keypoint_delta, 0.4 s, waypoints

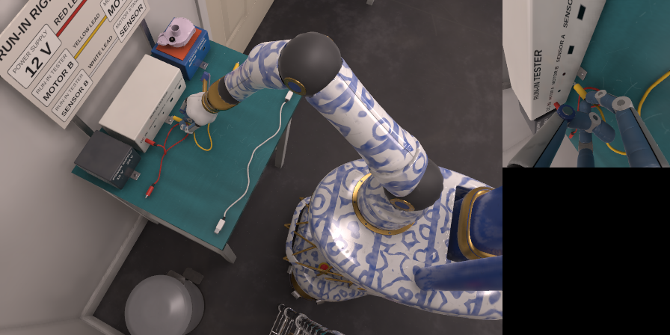R -218 968 471, -63 78 5, 67 57 -47, 14, tips 0 28 101, 8 3 145, -8 3 145. Base. Camera 1021, -2 95 32, 100 2 0

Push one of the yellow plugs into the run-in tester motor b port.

R487505509499499493480485507t500500501i490499495m511499495 B500500500
